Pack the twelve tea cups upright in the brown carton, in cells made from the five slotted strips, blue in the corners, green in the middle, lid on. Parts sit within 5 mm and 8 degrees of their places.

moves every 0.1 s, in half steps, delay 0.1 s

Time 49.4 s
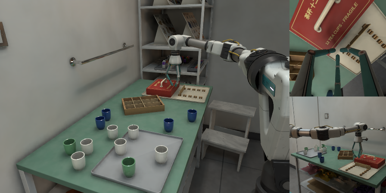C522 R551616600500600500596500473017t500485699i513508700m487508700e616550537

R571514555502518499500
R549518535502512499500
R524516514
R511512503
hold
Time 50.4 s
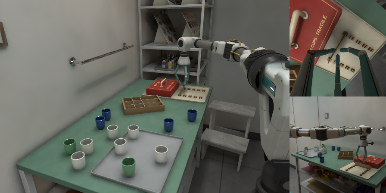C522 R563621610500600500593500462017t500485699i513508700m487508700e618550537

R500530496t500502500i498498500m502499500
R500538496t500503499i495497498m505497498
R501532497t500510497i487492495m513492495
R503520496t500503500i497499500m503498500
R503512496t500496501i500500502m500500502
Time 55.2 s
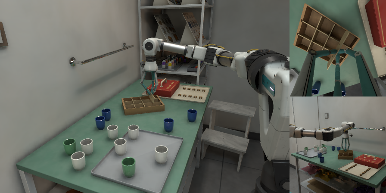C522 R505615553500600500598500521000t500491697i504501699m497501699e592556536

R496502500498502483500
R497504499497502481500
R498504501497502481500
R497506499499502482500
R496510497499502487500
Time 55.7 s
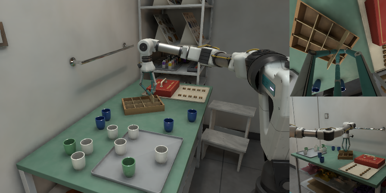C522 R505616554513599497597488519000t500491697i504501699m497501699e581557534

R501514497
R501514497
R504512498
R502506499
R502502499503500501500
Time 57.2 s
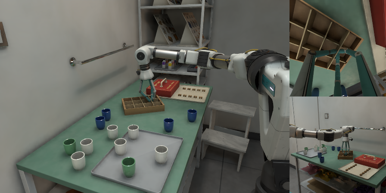C522 R505628553516599503597484518002t500489697i505502700m495502700e582560534

Rt500498500i501501500m499501500
Rt500497500i502501500m497501500
Rt500497500
R501494497t500497501i505503500m495502500
R501472497t500494501i508505499m493505499
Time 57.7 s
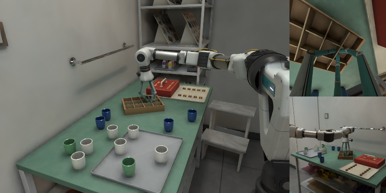C522 R505629553516599503597484518009t500486698i508504700m492504700e582560534

R495452491500498500500t500496501i506503499m495504499
R474442469499490503500t500492501i507505500m492505500
R447446440499480503500t500488501i510506500m489506500
R425462418498472505500t500484500i513508500m486508500
R413474408498468505500t500484500i514508500m486508500
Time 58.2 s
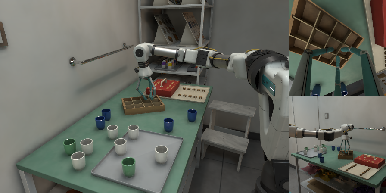C522 R499620548514599504596486525039t500472699i521512699m479512699e576558532

R411482405498466505500t500491500
R410484403498466505500t500498500
R410486403497466506500t500502500
R409486404497468506500
R409486404497466506500
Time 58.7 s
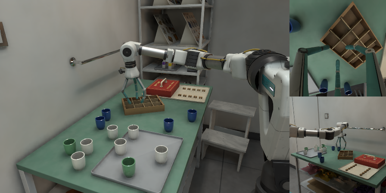C522 R479617528509599505587490548063t500462699i532519699m467519699e559558524

R409486401497466506500
R410486403497466506500
R410486403495466507500
R409488404495466507500
R409490404494468506500
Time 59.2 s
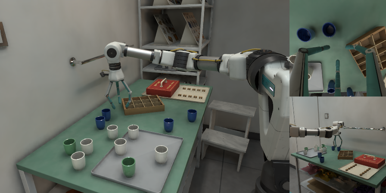C522 R458614507504600503572495569063t500462699i533519699m467519699e541557512

R412494407496468505500
R419498414496470505500
R439506435498476505500
R463512457497486504500
R483516477499492503500
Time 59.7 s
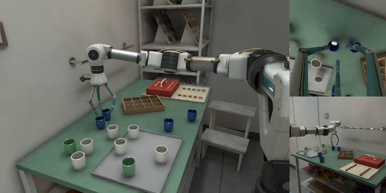C522 R440615490501600500556499583063t500462699i533519699m467519699e528554496

R495512491
hold
hold
R503498496
hold
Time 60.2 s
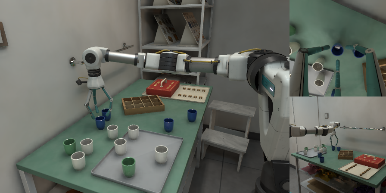C522 R438617488500600500554500584063t500462699i533519699m467519699e527555495

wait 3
R504498498
hold
hold
R504514498
R504530498
R504538498
R501530497t500502500i498499500m502499500
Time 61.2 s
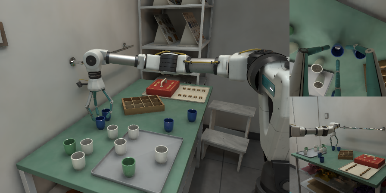C522 R439621488500600500554500584063t500462699i533519699m467519699e528557496

R501520497t500508500i493496500m507496500
R503512496t500501500i498499500m501499500
Rt500507499i490494498m510494498
Rt500502500i498499500m502499500
Rt500504500i497498500m503498500
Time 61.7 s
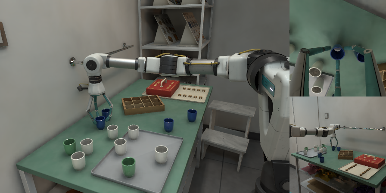C522 R438625488500600500554500584046t500470699i525514699m475514699e528559496

Rt500502500i496498500m503498500
Rt500513497i483490496m516491496
Rt500522494i473484491m527485491
Rt500524492i470482488m530483488
R504492498t500523493
R504470498m528483489
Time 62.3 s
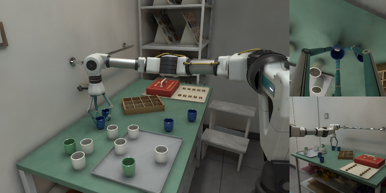C522 R439625488500600500554500584041t500473698i523514699m477514699e528559496

R506440503
R517412518
R535398538
R554408566
R569430585
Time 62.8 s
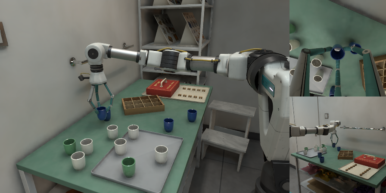C522 R443608494500600500554500584041t500473698i523514699m477514699e532552501

R579456598
R584474602
R587488605
R587496605
R584502604
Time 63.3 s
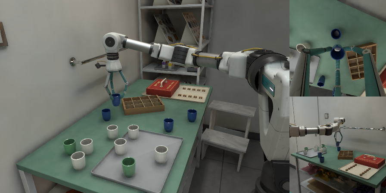C522 R461603517499600500554500584041t500473698i523514699m477514699e549551518

R578506596
R561514574t500521494i471481488
R541518546
R520520521
R508514507502502499500
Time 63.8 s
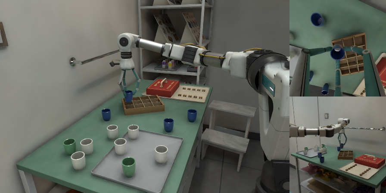C522 R473607532500600500554500584041t500473698i523514699m477514699e560553526

R504506498
hold
R503498496500500500500
hold
hold
R503516496i471480488
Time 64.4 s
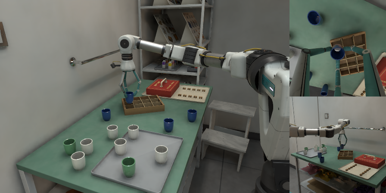C522 R473608532500600500555500584041t500473698i523514699m477514699e561554526

R505538497
R505558497
R504562498
R501556497
R501548497t500516496i478485491m522486492
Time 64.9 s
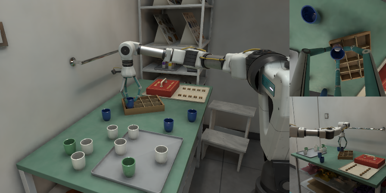C522 R473619532500600500554500584041t500472698i523514699m477514699e562558526

R502534499t500506499i492495498m507495498
R504520498t500499500i501500500m499500500
Rt500499500i501501500m499501500
Rt500499500i501501500m499501500
R501500497t500499500i501501500m498501500
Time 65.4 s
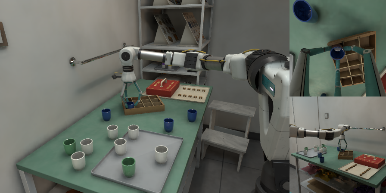C522 R473624532500600500554500584046t500470698i525515699m476515699e563560526

Rt500496500i505503500m495503500
Rt500494500
Rt500496500i504502500m496502500
Rt500499501
R501492497
R503474496
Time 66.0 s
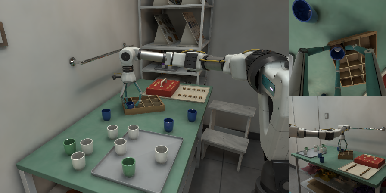C522 R473624532500600500554500584057t500465699i530518699m470518699e563560526

R499452489
R488440461
R475440425
R463454395
R457468380
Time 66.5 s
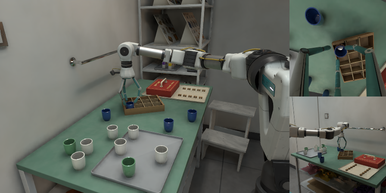C522 R470615525500600500554500584057t500465699i530518699m470518699e558557524

R455482376
R455490376
R454494375
R454496375
R456496374
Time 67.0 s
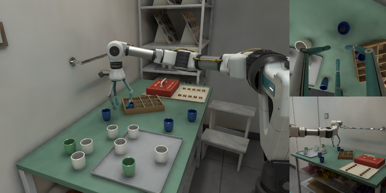C522 R460612499500600500554500584057t500465699i530518699m470518699e544557514

R456496374
R457496375e436508430
R454498375
R454498375
R454498375
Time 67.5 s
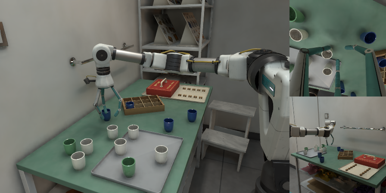C522 R449612472500600500555500584057t500465699i530518699m470518699e530558499

R457500375
R457502375
R457504380
R460506390
R472514415
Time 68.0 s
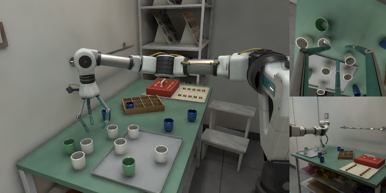C522 R439613445501600500554500584057t500465699i530518699m470518699e519555479

R484520445
R493518474
R497514490
hold
hold
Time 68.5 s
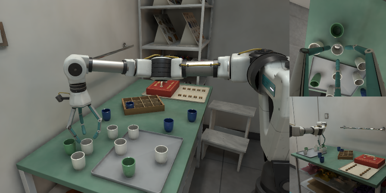C522 R435617436500600500555500584057t500465699i530518699m470518699e516556473

hold
hold
R503514496
R500530496
R501538497
R501532497t500503500i498499500m502499500
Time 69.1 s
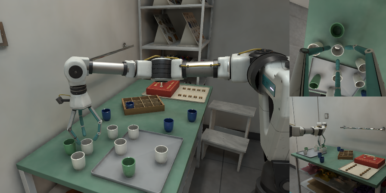C522 R435620436500600500554500584057t500465699i530518699m470518699e516558473

R504520498t500505500i496497500m503498500
R502512499t500505500
R501504497t500505500i496498500m503498500
Rt500504500i496498500m503498500
Rm503498500
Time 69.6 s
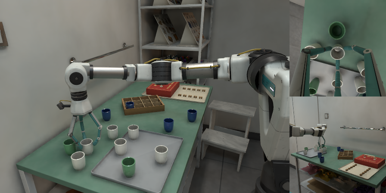C522 R435624436500600500554500584046t500472699i526515699m473515699e517560473

Rt500501500i500499500m500500501
Rt500509498i489493497m511494498
R502494499t500519495i477487493m522487493
R503472501t500522493i472484490m527484490
R505444504t500518494i476486491m524486491
R512414526t500514496i480488493m520489493
R521404550t500512497i482489494m518490494
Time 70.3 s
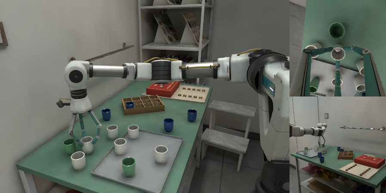C522 R435619437500600500554500584041t500475698i524514699m475514699e517557474

R527412583
R534432604
R539454618
R542470623t500512497e545504582
R542484627
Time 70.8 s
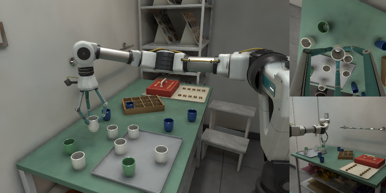C522 R442604457500600500554500584041t500475699i524514699m475514699e524552491

R542492627
R542496627
R542496627
R542496627
R542496627
